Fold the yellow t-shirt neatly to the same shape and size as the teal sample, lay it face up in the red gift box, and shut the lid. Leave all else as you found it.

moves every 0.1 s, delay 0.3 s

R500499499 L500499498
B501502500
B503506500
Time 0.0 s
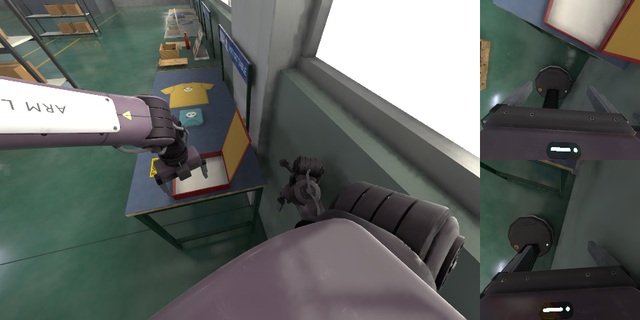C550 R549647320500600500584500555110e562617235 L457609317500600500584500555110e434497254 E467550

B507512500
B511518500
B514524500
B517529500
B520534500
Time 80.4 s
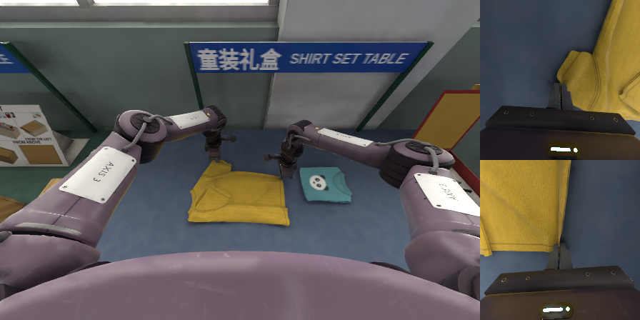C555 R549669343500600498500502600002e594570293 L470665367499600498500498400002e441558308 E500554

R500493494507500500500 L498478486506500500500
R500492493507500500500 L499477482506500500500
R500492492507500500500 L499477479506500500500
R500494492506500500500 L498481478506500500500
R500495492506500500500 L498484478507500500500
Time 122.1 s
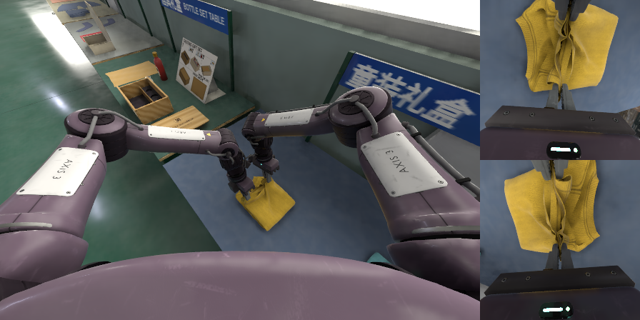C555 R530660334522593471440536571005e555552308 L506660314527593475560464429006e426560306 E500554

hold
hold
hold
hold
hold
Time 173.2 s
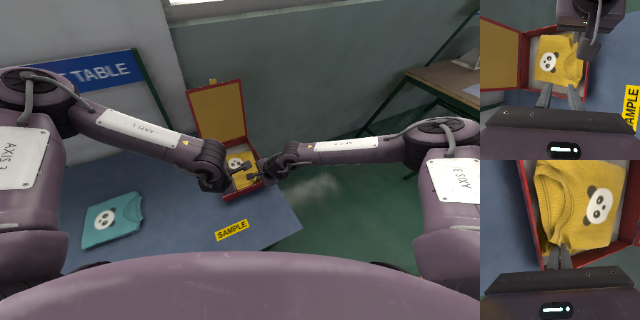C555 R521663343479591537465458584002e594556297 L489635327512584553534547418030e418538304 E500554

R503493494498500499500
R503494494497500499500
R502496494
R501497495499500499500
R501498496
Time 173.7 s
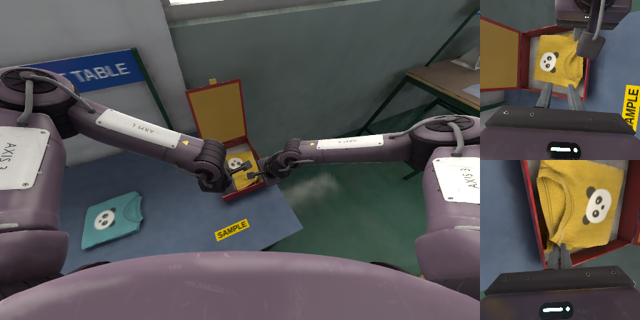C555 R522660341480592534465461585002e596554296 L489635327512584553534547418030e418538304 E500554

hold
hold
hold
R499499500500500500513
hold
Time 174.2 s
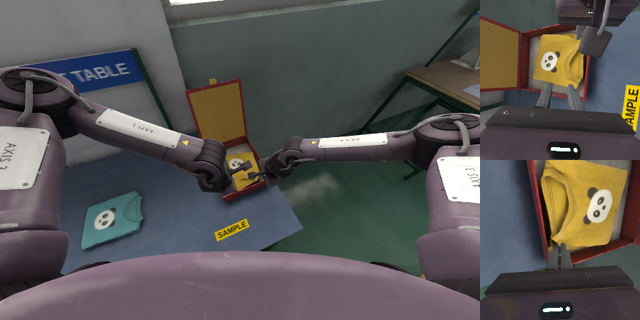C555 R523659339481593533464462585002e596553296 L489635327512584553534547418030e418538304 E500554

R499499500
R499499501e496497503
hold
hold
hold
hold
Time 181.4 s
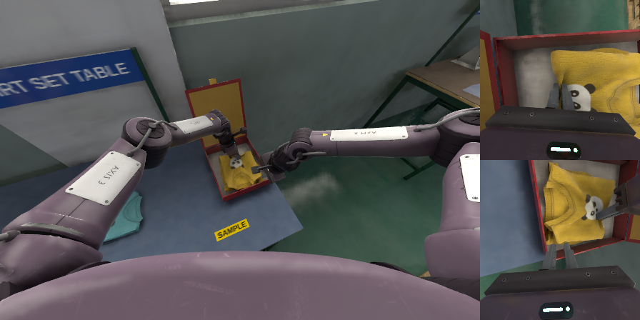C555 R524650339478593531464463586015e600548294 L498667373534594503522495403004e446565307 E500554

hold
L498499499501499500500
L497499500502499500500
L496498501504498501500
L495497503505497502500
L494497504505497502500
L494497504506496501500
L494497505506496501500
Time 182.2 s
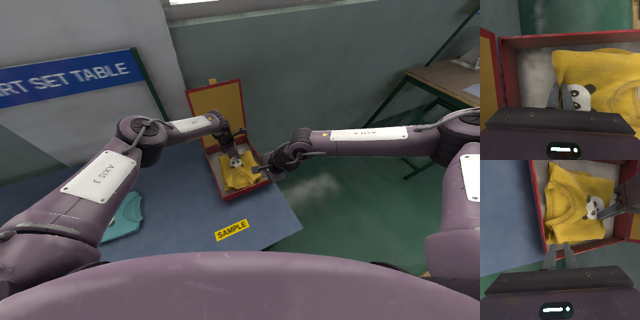C555 R524650339478593531464463586015e600548293 L496666374533594508525500403004e443563307 E500554

L493498506506496502500
L494498506506496502500e499498500
L494498505506496502500e499496500
L493498505506496502500e498498500
L493498506506496502500e497502499
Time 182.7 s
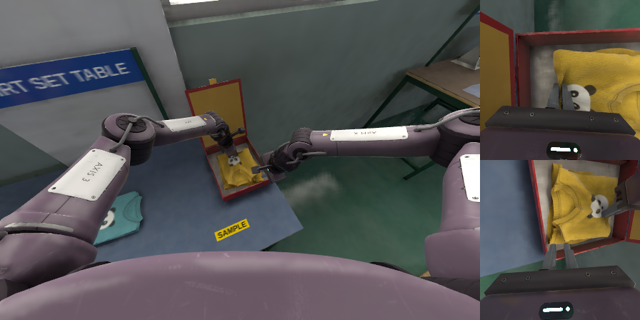C555 R524650339478593531464463586015e600548293 L494666377529594519531510405004e438562307 E500554

L493498506506496502500
L494499505505497502500
L495499503504498501500
L496499501503498501500
L498499500
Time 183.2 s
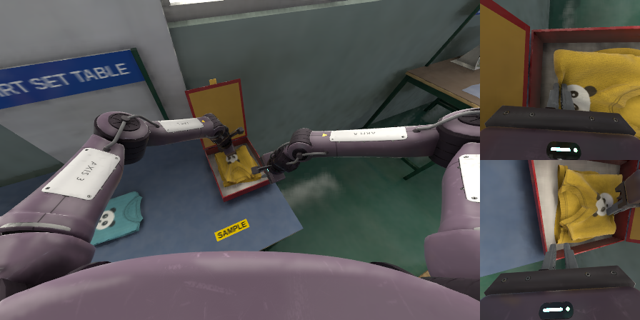C555 R524651339478593531464463586015e600548294 L490665381524592532538522410004e435561307 E500554

hold
hold
hold
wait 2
L499499499
hold
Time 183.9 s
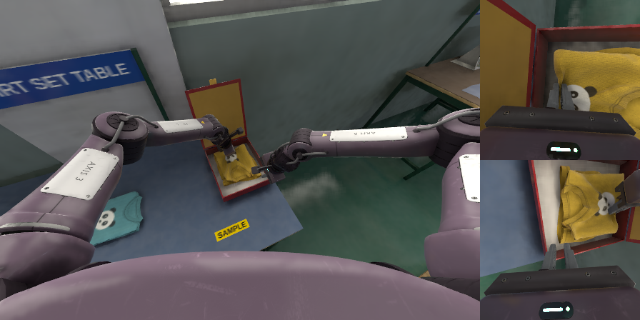C555 R524651339478593531464463586015e600548294 L490665382522591535539524411004e434561307 E500554

hold
L499500499
hold
L499499499500500500526
L500498498
L501498496
L500499495
L500500495
hold
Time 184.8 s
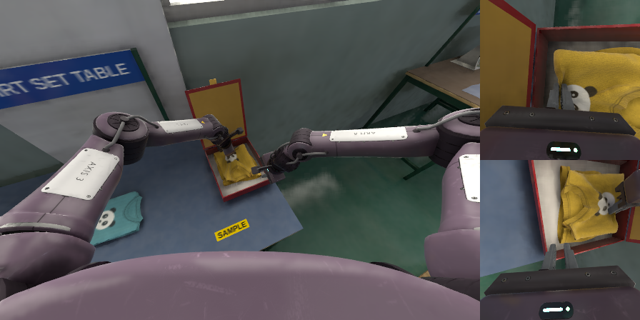C555 R524651339478593531464463586015e600548294 L490665382522591534539524411006e434561307 E500554

hold
hold
hold
L499494497
L498488496500500501500
L497483496500500502500
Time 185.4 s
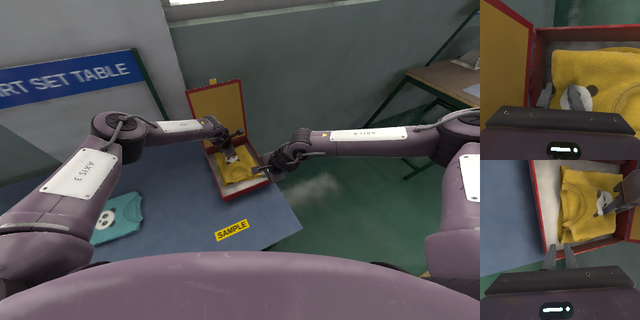C555 R524651339478593531464463586015e600548293 L490666381522591535539524411030e434561307 E500554

L497481495500501502500
L497483495500501502500
L497486496
L498492497
hold
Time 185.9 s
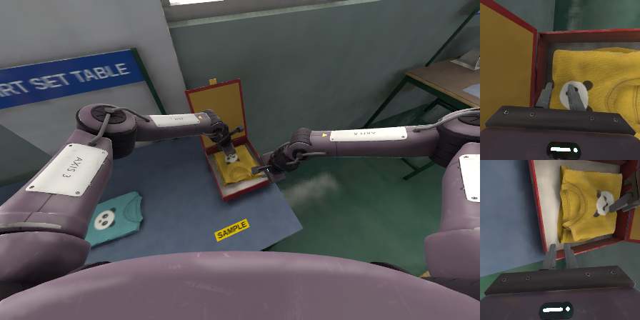C555 R524651339478593531464463586015e600548294 L489658379520592534537525411030e431557308 E500554

hold
R499499500500500500513 L499498495500500501497
R498499502 L498496490500500502500
R496500504 L497494484500499502500e497491500
R495500506499500499500 L496493479499499503500
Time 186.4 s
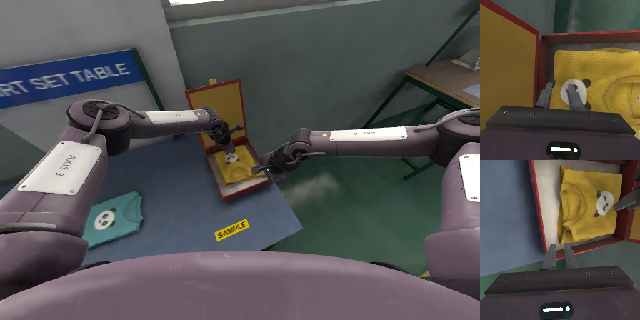C555 R524651339478593531464463586015e600548293 L488656378519592534537526411030e429554307 E500554

R494501508498501498500 L495493475498499504500
R494502509498501498500 L495495472498499504500
R494502508498500499500 L496495471498499504500
R494502508498500499500 L496497471498499504500
R494503507498500499500 L498498471498499504500
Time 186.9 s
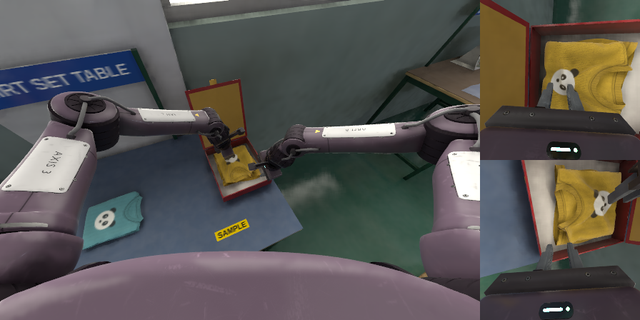C555 R521652343480594529464466587028e596549296 L487653368514593533537526411027e425550307 E500554

R495504507499500498500 L498500471498498505500
R495505507499500498500 L498502471498498505500e506498502
R495505507498501499500e485502507 L499504471498499504500e506499502
R496506507498501499500 L499507472498499504500e506503502
R496506507499500498500 L500509473498499504500e508506502
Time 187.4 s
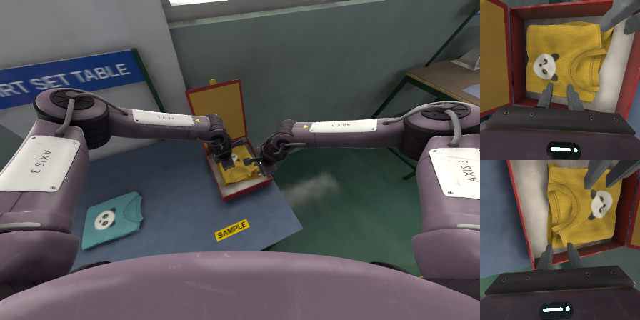C555 R518654348483595525463470588028e589550301 L485652351504595530537526411027e423547307 E500554

R496508505 L500511474498499504500e509508502
R497506504499500499500 L501510478498499504500e509507503
R498505502 L501508484e509504502
R499503501 L500505489e506504501
Re496503501 L500502494500500501500e504504501
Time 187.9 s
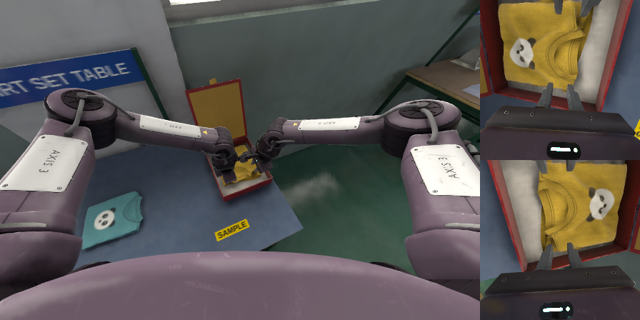C555 R516658352485596522463474589028e582552303 L485658338497596526537526411027e427549307 E500554

hold
R499499499500500500500
hold
hold
hold
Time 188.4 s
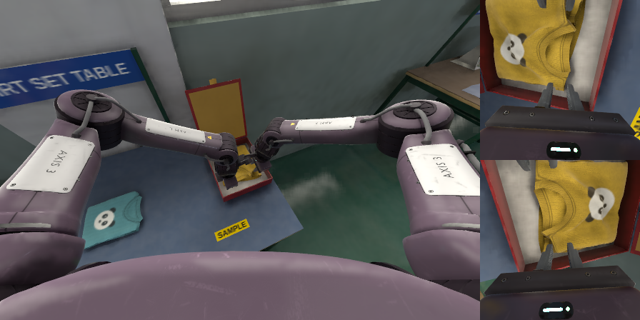C555 R516659352485596522463474589028e581552304 L485659335495596526537526411027e428550308 E500554

hold
L500499499
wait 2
R500502500499500499500 L500502499
R500505500 L500504499499500500500
R500507500498500499500 L500506499
R501508501497500499500 L500506499
R500507501 L500506498499500499500
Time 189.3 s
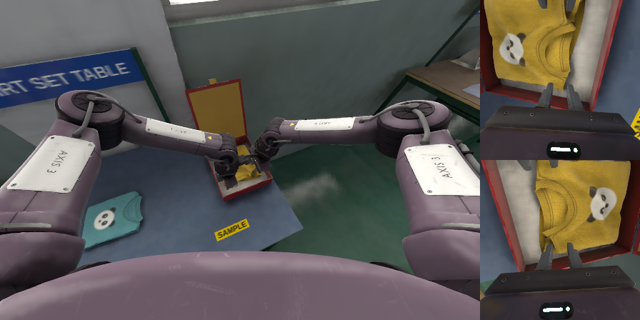C555 R516659353486597521462475589028e580553304 L486659335495596526537526411027e428550308 E500554

R500506500499500499500 L500505498
hold
hold
L500499499
hold
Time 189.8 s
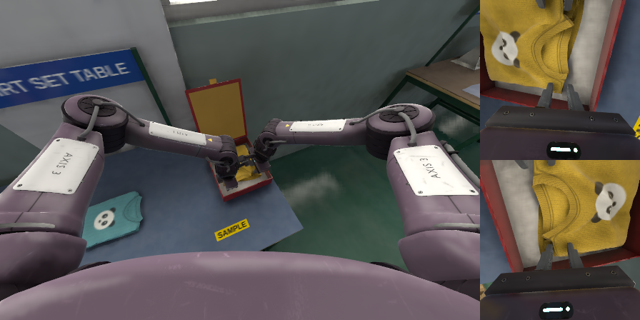C555 R516663353487598518462479590028e577555305 L486663335496597524537524410027e429552308 E500554

R500499499500500500490 L500499499500499500473
R500500497500500500490 L500500497
R501501495500500500490 L501501495
R502501493 L502501494
R503500494500500500490 L502501494
R502500496500500500491
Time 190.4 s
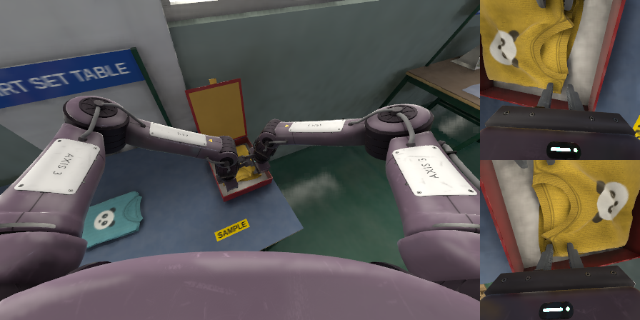C555 R516664352487598517462479590028e577555305 L486663334496597524538524411027e429552308 E500554

R500500498500500500491 L500500498
R499500499500500500491
R499499499500500500495
hold
hold
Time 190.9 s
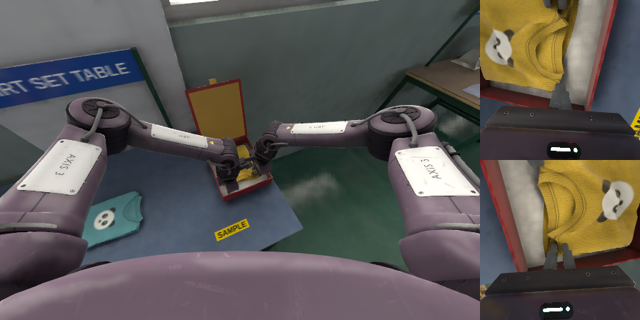C555 R517664351487598517462479590008e578555304 L487664333496597524538524411000e429553308 E500554

hold
L500496499499500500540
L500494499498500499500
L500492499497501498500
L499492499495501498500
L498495503494500498500
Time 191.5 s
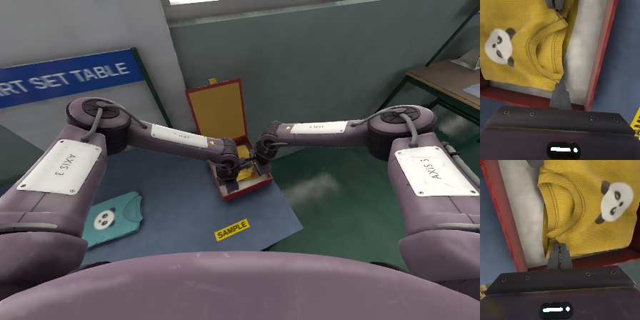C555 R517664351487598517462479590002e578555304 L487663333496597523538523410000e429552308 E500554

L497499507494499497500
L497501507494500497500
L497502505494500497500
L498505503495500498500
L499507500496500499500
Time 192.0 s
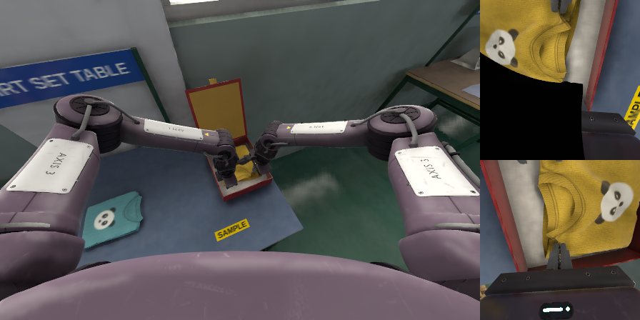C555 R517664351487598517462479590002e578555304 L486661334500599515538513409040e426551307 E500554

L500507499498500499500
L500505499499500499500
hold
hold
hold
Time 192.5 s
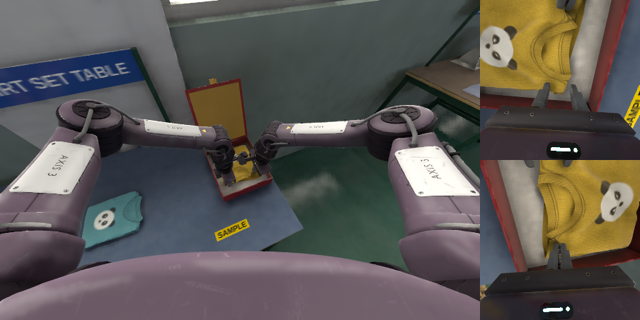C555 R517664351487598517462479590002e578555304 L485664336504600506538504408040e426554307 E500554

L500501498500500500460
L500502498
L501501496e505499501
L502500495
L502499494
L502500493
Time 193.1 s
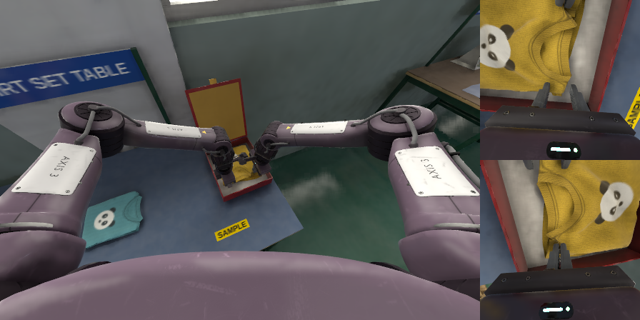C555 R517664351487598517462479590002e578555304 L485665336504600505538503408039e426554307 E500554

L501499496
hold
hold
hold
hold
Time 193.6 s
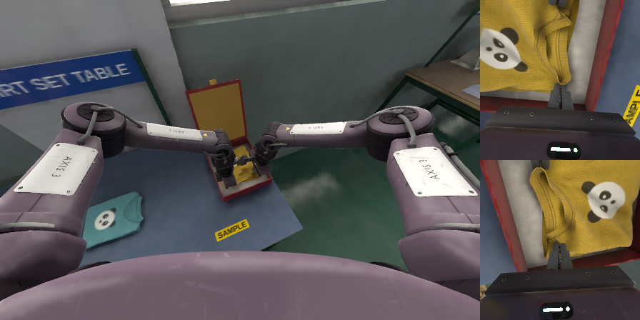C555 R517665351487598517462479590002e578556304 L486666334504600505538504408002e426555307 E500554

hold
R501498498 L500498498501500501500
R502497497501500501500 L500497498503500501500
R502495496503500501500 L500495497505500502500
R503493495504500501500 L500493497506500502500
R503493494504500501500 L501493495507500503500
R503494494503500502500 L500494495507500504500
R504495493503500502500 L500495495508500504500
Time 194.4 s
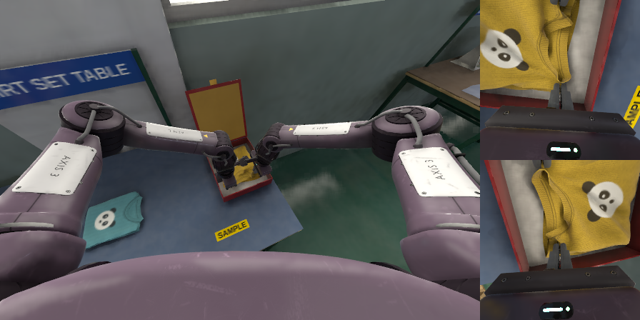C555 R518664350486597520462476590002e580555303 L486664333502599511538509408002e426554307 E500554

R504496492504500502500 L500495495508500503500
R503496491504500501500 L501495494508500503500
R504497491504500501500 L501495493508500503500
R504497491504500502500 L501496493507500503500
R504498491503500502500 L501497494507500503500
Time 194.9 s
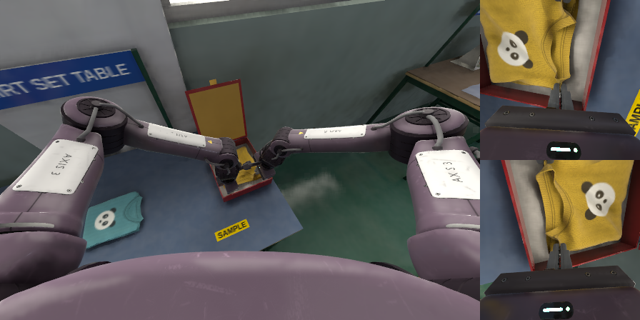C555 R520661346483595527463469588002e588553300 L487661331495597526537526411002e429552308 E500554

R502498494503500501500 L501498494505500503500
R501499495 L500499496503500502500
L499499498502500500500
hold
hold
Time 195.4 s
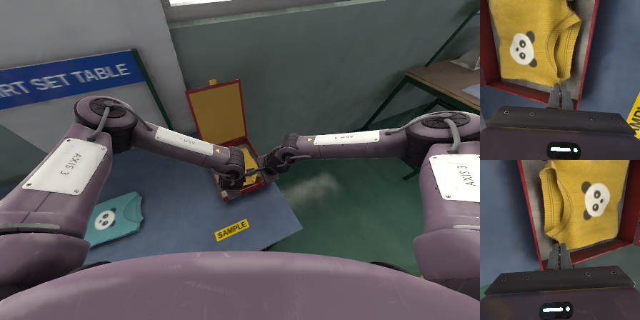C555 R521660343481593532464463586002e593553298 L487660328491593535536536414002e432553308 E500554

hold
hold
R500501499 L500501499
R500502499 L499503500
R499503500 L499504500
R499503500 L499504500e503499501
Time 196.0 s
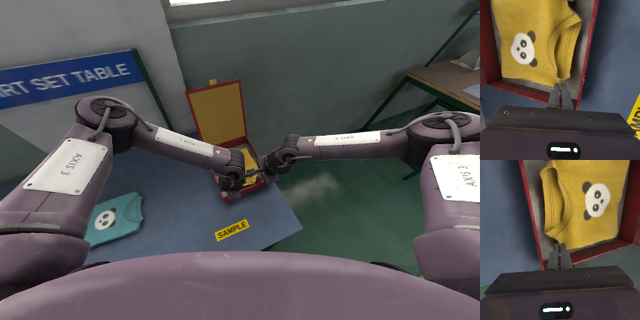C555 R522660343481593532464463586002e593554298 L487660328491593536536537414002e433553308 E500554

Le503498501
hold
R500499499
hold
hold
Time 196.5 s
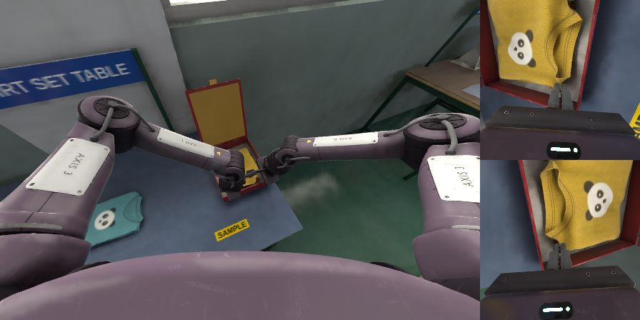C555 R521661343481593532464463586002e593554298 L487662328491593536536537414002e434553308 E500554

R500499499500500500514 L499500499500500501514
hold
L500499499
R499499499
hold
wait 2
